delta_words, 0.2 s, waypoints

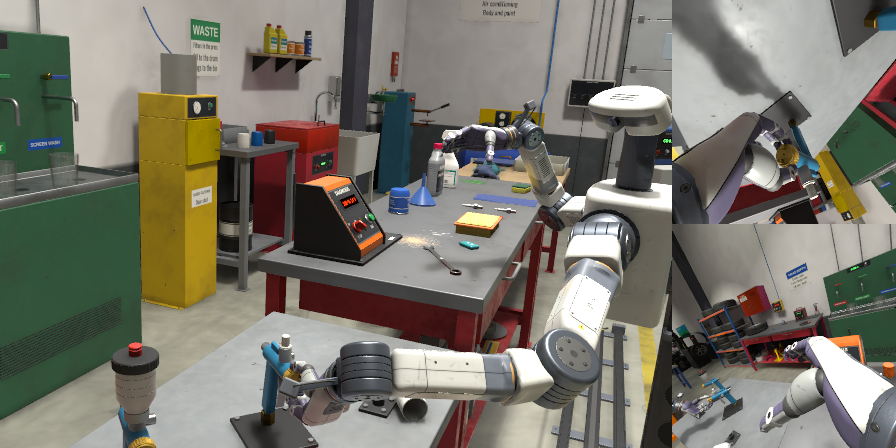R 350 183 1630, -46 43 -78, -88 -31 35, 96, tips 15 -12 123, 21 106 124, 4 106 125, -13 107 122, -28 104 102. L -40 501 961, -45 0 89, 0 -100 0, 27, tips 16 -25 124, 24 -67 125, 6 -68 125, -10 -40 62, -21 -40 56. Base. Camera 654, 1 24 97, 100 -5 0

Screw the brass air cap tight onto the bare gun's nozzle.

R left 1 away 1 L down 1 tipnear 11 tipleft 21 close 14t501481495i499509498m500510497r500500497l500500498 B500500500
